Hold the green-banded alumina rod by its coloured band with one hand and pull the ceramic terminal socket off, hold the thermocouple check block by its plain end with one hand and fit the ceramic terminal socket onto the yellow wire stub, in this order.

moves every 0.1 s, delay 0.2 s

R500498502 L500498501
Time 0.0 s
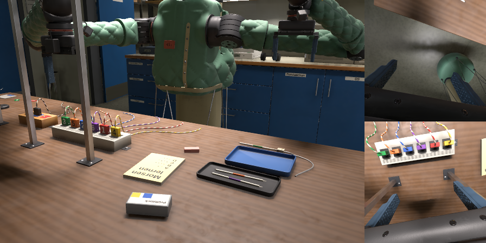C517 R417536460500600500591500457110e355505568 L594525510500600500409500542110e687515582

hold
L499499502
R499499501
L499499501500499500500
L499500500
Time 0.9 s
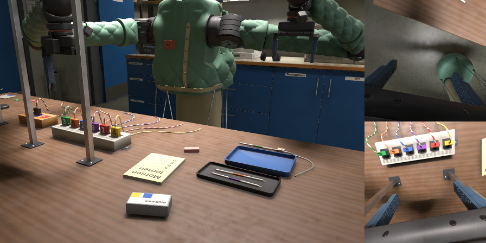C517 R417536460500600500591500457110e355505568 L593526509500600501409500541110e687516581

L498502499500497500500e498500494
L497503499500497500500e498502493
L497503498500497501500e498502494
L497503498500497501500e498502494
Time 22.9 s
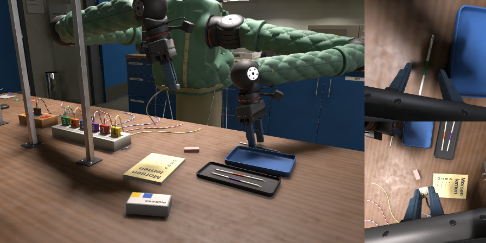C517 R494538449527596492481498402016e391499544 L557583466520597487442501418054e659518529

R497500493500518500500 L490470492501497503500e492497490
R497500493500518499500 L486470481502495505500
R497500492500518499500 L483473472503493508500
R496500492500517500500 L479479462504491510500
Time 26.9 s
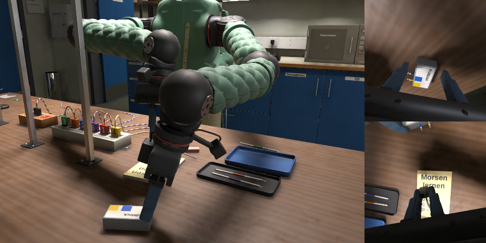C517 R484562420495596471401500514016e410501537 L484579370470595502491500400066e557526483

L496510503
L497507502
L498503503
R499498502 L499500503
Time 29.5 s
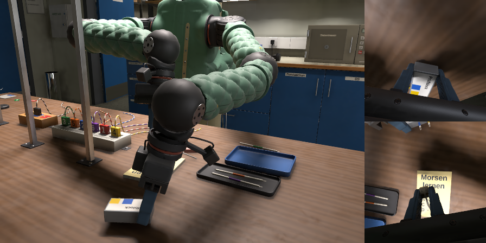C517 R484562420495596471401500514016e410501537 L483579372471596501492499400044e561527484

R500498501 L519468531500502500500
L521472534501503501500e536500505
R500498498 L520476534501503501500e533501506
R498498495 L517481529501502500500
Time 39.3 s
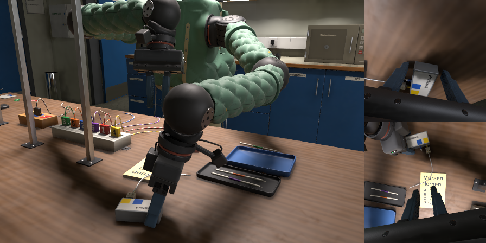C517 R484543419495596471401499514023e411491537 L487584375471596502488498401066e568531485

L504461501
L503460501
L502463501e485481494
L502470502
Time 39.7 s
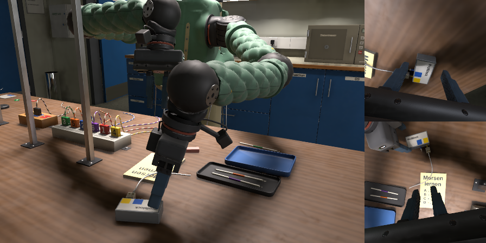C517 R484543419495596471401499514023e411491537 L488571375471596502487498401066e570525484

L501479502
L500490502
hold
hold
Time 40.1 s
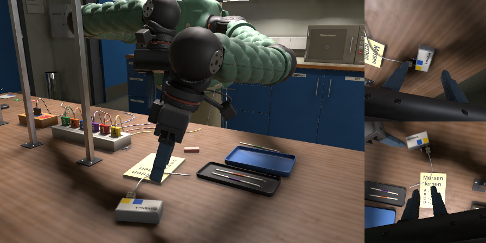C517 R484543419495596471401499514023e411491537 L489561375471596502488498401066e570521483

hold
hold
hold
hold
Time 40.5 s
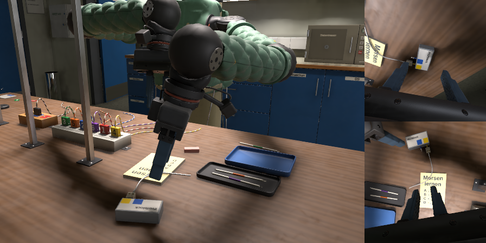C517 R484543419495596471401499514023e411491537 L489561375471596502488498401066e570521483

hold
hold
hold
hold
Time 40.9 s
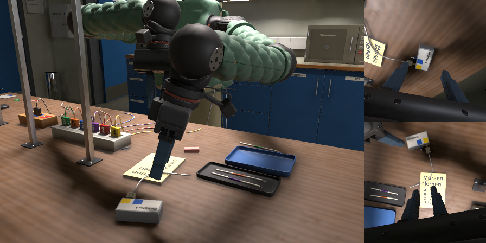C517 R484543419495596471401499514023e411491537 L489561375471596502488498401066e570521483

hold
hold
hold
hold
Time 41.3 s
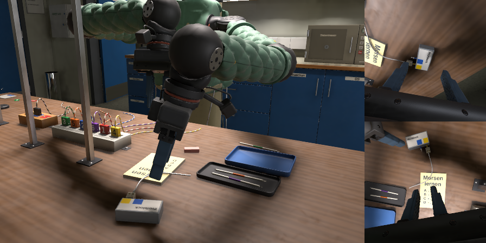C517 R484543419495596471401499514023e411491537 L489561375471596502488498401066e570521483

done
